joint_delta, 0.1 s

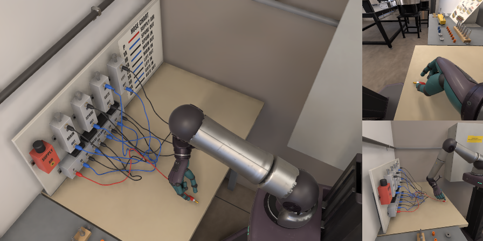R joints 8 68 -29 95 -119 -83 55, 367 -61 45, -55 27 -79, 44 90 0, 12, tips 15 28 124, 15 66 125, 7 43 74, -10 41 66, -22 39 60. Torso joints 790. Base. Camera 245 507 1280, 16 -57 -80, -96 -27 0

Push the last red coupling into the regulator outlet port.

R500539511473499511485500t500499500i500500500m500500499r500500500l500500500 B500500500
